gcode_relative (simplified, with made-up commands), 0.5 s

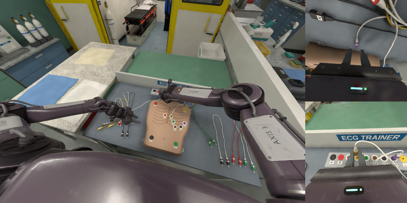R 691 54 127, 81 9 -58, 11 -99 0, 12. L 420 218 49, 24 -52 -82, 91 42 0, 26. Base. Camera 126 19 718, 58 15 -80, 26 -97 0

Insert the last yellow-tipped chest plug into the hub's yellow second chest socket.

T1 G91 G1 X-0.2 Y-1.5 Z-0.8 A0.0 B0.0 C0.0 S0.0
T2 G91 G1 X0.5 Y-2.0 Z-0.6
